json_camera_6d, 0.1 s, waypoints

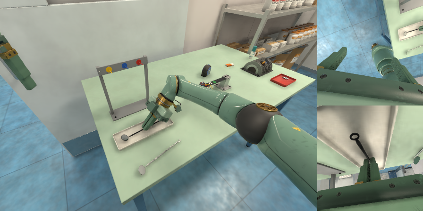R -54 88 576, -56 79 26, 52 58 -62, 4. L -348 -50 308, 0 74 68, 100 1 -1, 110. Camera 1297, 0 -74 -68
{"right": {"position": [-0.054, 0.088, 0.576], "rotation": [0.638, 0.216, 0.739, 0.525, 0.580, -0.623], "gripper": 0.004}, "left": {"position": [-0.348, -0.050, 0.308], "rotation": [0.016, -0.677, 0.735, 1.000, 0.011, -0.011], "gripper": 0.110}}

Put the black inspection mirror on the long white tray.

{"right": {"position": [-0.054, 0.088, 0.577], "rotation": [0.639, 0.206, 0.741, 0.530, 0.581, -0.618], "gripper": 0.020}, "left": {"position": [-0.348, -0.050, 0.308], "rotation": [0.016, -0.678, 0.735, 1.000, 0.011, -0.011], "gripper": 0.110}}
